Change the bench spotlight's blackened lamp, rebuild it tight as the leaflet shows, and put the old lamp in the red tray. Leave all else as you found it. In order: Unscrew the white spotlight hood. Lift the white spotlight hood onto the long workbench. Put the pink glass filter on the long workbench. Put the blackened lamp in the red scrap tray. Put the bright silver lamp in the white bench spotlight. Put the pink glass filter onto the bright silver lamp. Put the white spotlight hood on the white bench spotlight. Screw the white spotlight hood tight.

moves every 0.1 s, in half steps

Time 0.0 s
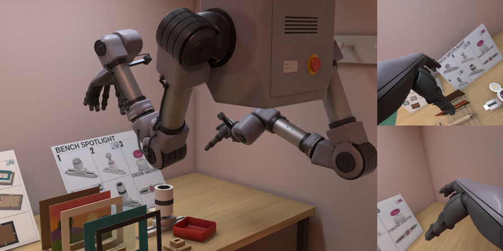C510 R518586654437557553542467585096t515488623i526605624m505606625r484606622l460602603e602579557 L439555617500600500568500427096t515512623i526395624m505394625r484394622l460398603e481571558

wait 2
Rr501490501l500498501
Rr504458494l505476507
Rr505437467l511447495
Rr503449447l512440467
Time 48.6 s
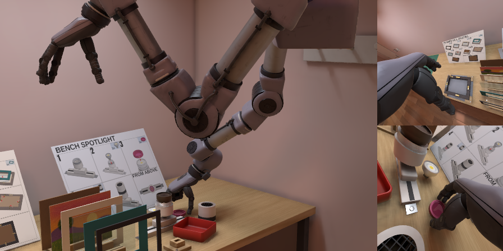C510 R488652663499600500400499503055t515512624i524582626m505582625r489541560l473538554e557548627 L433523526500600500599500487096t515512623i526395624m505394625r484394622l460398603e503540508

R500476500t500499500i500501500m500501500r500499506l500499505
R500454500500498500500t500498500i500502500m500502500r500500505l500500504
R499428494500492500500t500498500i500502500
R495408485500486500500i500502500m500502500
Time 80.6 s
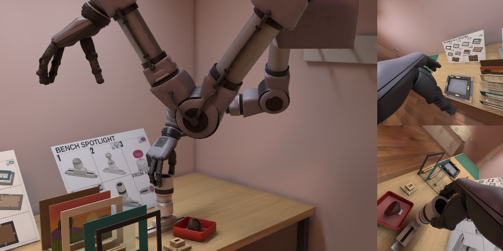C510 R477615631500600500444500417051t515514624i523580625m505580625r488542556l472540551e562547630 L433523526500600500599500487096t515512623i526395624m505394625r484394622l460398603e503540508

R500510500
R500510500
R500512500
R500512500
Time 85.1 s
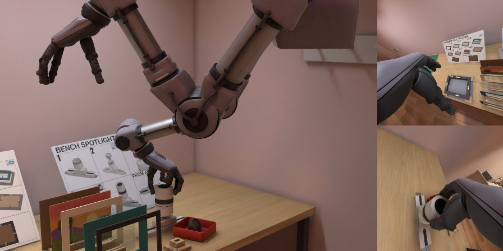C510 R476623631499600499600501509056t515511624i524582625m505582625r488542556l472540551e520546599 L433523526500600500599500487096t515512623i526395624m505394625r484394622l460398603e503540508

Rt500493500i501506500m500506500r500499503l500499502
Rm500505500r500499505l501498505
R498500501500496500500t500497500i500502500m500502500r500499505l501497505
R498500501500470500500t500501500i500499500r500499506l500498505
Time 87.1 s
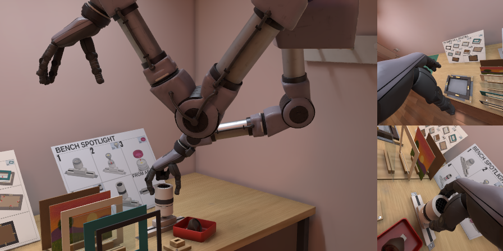C510 R477624631501600501400501503064t515508624i524586625m505586625r489540566l473537559e575554606 L433523526500600500599500487096t515512623i526395624m505394625r484394622l460398603e503540507

R498498501496398502500
R497496499496398502500
R498496501497396499500
R498496501497396499500
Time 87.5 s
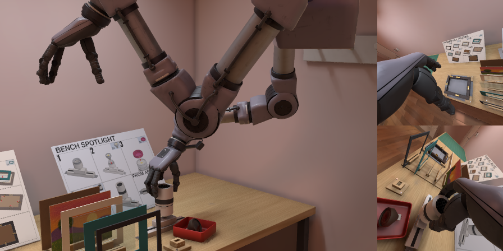C510 R477623631500600502426501432064t515508624i524586625m505586625r489540566l473537559e567549623 L433523526500600500599500487096t515512623i526395624m505394625r484394622l460398603e503540508

R497496499496396500500
R498498501497398499500
R498498501497396499500
R497498499497394499500
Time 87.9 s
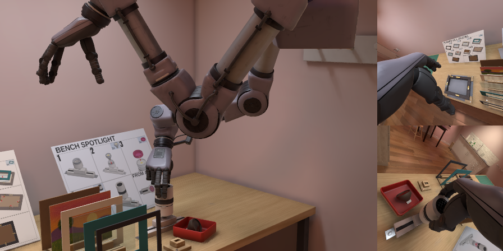C510 R477623632499600500494500400064t515508624i524586625m505586625r489540566l473537559e546548625 L433523526500600500599500487096t515512623i526395624m505394625r484394622l460398603e503540508

R499496498499396498500
R498496496501396497500
R499498498501396497500
R499498498501404497500
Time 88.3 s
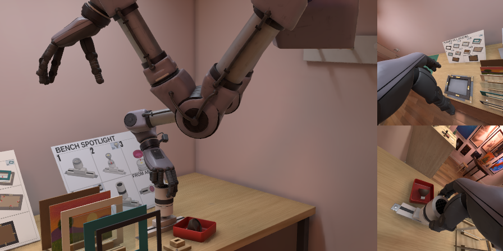C510 R477623632499600499566500425064t515508624i524586625m505586625r489540566l473537559e524545615 L433523526500600500599500487096t515512623i526395624m505394625r484394622l460398603e503540508

R499498498501416497500t500502500i500498500m500499500
R499498498501446497500t500505500i499494500m500495500
R499498498501478497500t500505500
R501498502502510499500t500505500i499495500m500495500
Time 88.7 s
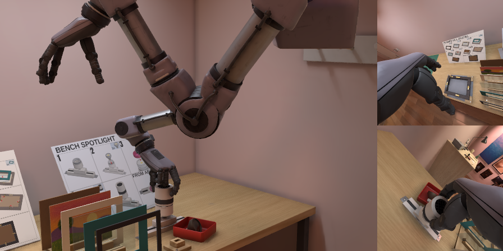C510 R476623631500600499586500449056t515511624i524581625m505582625r489540566l473537559e518543609 L433523526500600500599500487096t515512623i526395624m505394625r484394622l460398603e503540508

R502500499500540500500t500499500i500495500m500495500
R503500501500570500500t500501500i500499500m500499500
R501500502500594500500t501512499i500496500m500496499r500500499l500500499
R499500503500604500500t502525496i499491499m500491498r500500497l500500498
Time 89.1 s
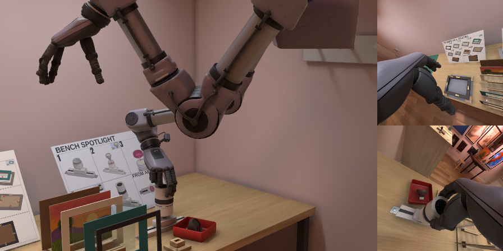C510 R477623631500600501545501411053t515513624i524580625m505581625r489540565l473537559e526545616 L433523526500600500599500487096t515512623i526395624m505394625r484394622l460398603e503540507

R500500500498604501500t503533493i499485498m500485496l500500497
R500500500498606501500t503530493i499484497r500500497
R500500500498606501500t503532493i499482497m500482496r500500497l500500498
R500500500499608503500l500500498
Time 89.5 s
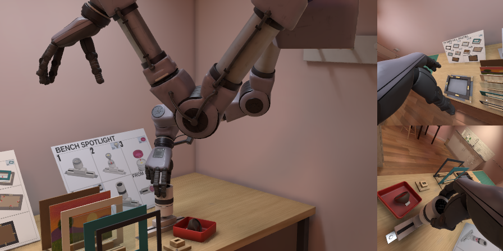C510 R477623631501600500467500406051t515514624i523580625m505580625r489540561l473537556e547548625 L433523526500600500599500487096t515512623i526395624m505394625r484394622l460398603e503540507

R500500500501608502500r500500497l500500498
R500500500500606500500
R501500502501608502500r500501497l500501498
R501500502501608502500
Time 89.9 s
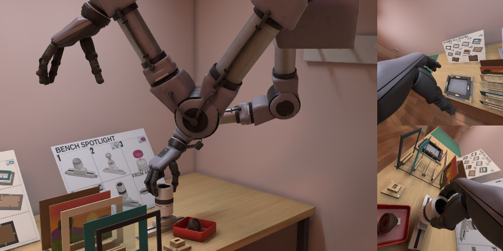C510 R477623631501600500409501458051t515514624i523580625m505580625r488541558l473538553e568550622 L433523526500600500599500487096t515512623i526395624m505394625r484394622l460398603e503540507

R501500502501608502500
R501500502503606501500r500501499l500501498
R503500501503604501500
R503500501503606501500
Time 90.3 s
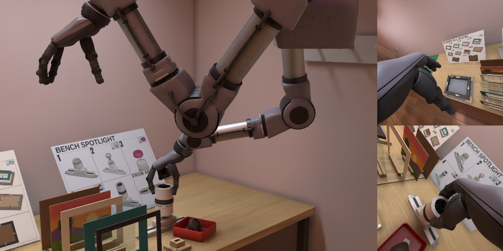C510 R477623631500600498407501536051t515514624i523580625m505580625r488542557l472539551e575554603 L433523526500600500599500487096t515512623i526395624m505394625r484394622l460398603e503540507

R503500501502606499500r500501499l500501499
R503500501502606499500
R503500501504608498500
R503500501503606496500
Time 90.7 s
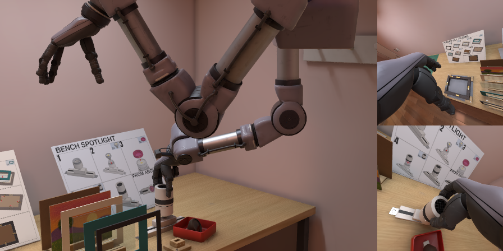C510 R476623631499600499461501592051t516514624i523580625m505580625r488543556l472540550e566556589 L433523526500600500599500487096t515512623i526395624m505394625r484394622l460398603e503540508

R502500499501606497500
R502500499501604497500
R503500501499606498500
R503500501500606500500
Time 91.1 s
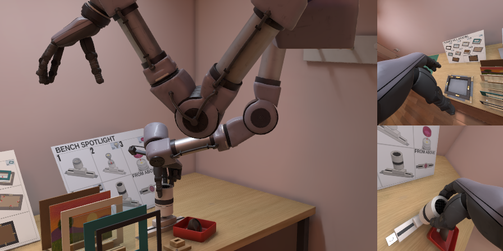C510 R476623631499600499539501592051t516514624i523579625m505580625r488543556l472540550e546555586 L433523526500600500599500487096t515512623i526395624m505394625r484394622l460398603e503540508

R502500499501606497500
R502500499499604498500
R502500499499604498500t501532492
R502500499499590498500
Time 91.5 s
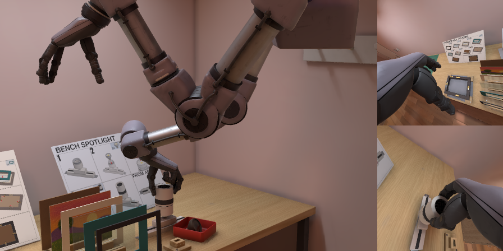C510 R476623631500600500593500537051t515514624i523579625m505580625r488543556l472540550e526550593 L433523526500600500599500487096t515512623i526395624m505394625r484394622l460398603e503540508

R502500499499572498500t500526495i499486498m500487497
R502500499499546498500t501510499i500495500m500495499
R502500499500522500500t501500500i500501500m500501500
Rt501500500
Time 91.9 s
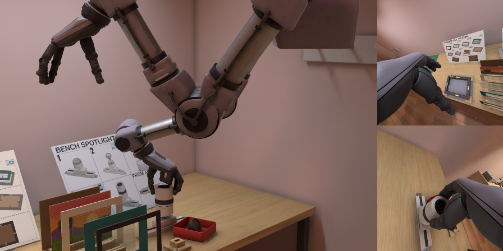C510 R477623631500600500600500509054t516511624i524580625m505581625r488543556l472540550e519546598 L433523526500600500599500487096t515512623i526395624m505394625r484394622l460398603e503540508

R502500499498502501500t501500500i500501500m500501500
Ri500501500m500501500
R500500500t500499500i500503500m500503500
Rt499494500i501506500m500506500r500499502l500499502
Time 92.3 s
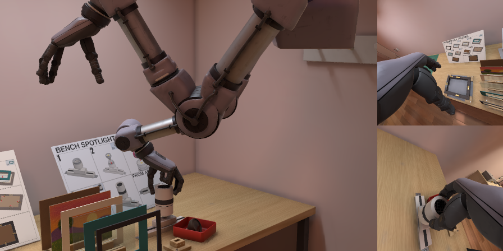C510 R477623631500600499600500508058t516510624i524583625m505583625r488543556l472540550e520546599 L433523526500600500599500487096t515512623i526395624m505394625r484394622l460398603e503540508

Rm500504500r500499505l501498505
R500500500500496500500t499497500i500502500r500499506l501497505
R500500500500466500500t500501500r500499506l500499505
R500500500500432500500t500502500r500499505l500500504
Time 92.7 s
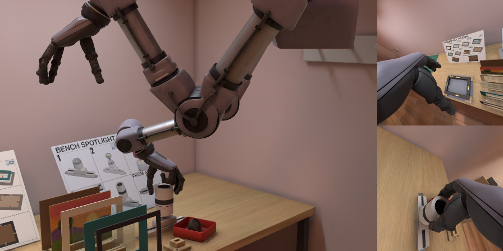C510 R476623631500600499597500526065t515506625i524586625m505586625r489541563l473537557e521547597 L433523526500600500599500487096t515512623i526395624m505394625r484394622l460398603e503540508

R501502497500412500500r500499504
R500500500501400502500l500500502
R500500500501396502500
R502500499503392501500
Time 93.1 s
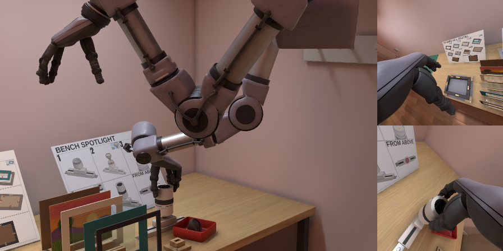C510 R476623631500600499553501585064t515507625i524586625m505586625r489540566l473537559e536553588 L433523526500600500599500487096t515512623i526395624m505394625r484394622l460398603e503540508

R502500499503392501500
R502500499501392502500
R500500500501394502500
R500500500501394502500
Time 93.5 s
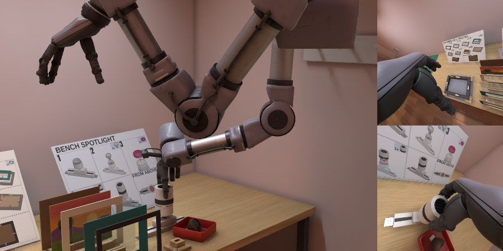C510 R477623631501600499474501597064t515507625i524586625m505586625r489540566l473537559e557556586 L433523526500600500599500487096t515512623i526395624m505394625r484394622l460398603e503540507

R500500500499396503500
R500498500499396503500
R501498502499396503500
R501498502499396503500
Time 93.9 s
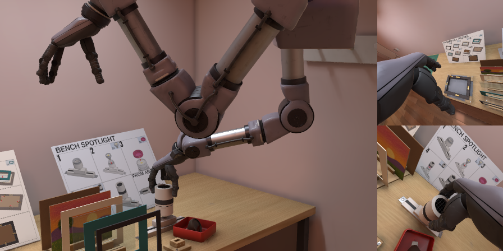C510 R477624631501600500413501550064t515507625i524586625m505586625r489540566l473537559e572555595 L433523526500600500599500487096t515512623i526395624m505394625r484394622l460398603e503540507

R501498502499398503500
R498498501499398503500
R498498501498398501500
R498496501498396501500
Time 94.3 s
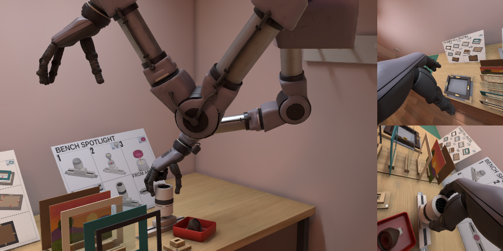C510 R477624631501600501403501476064t515507625i524586625m505586625r489540566l473538559e574552613 L433523526500600500599500487096t515512623i526395624m505394625r484394622l460398603e503540507

R498496501498392501500
R498498501497392499500
R497498499497392499500
R497498499496392500500
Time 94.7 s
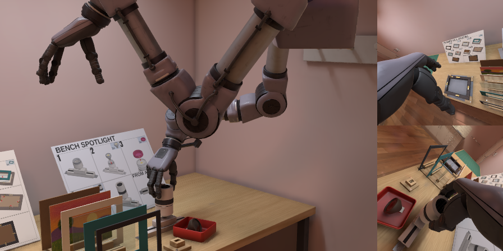C510 R477624631500600501451501413064t515507625i524586625m505586625r489540566l473538559e559549626 L433523526500600500599500487096t515512623i526395624m505394625r484394622l460398603e503540508

R498496501497392499500
R498496501497392499500
R499498498499394498500
R498498496499394498500
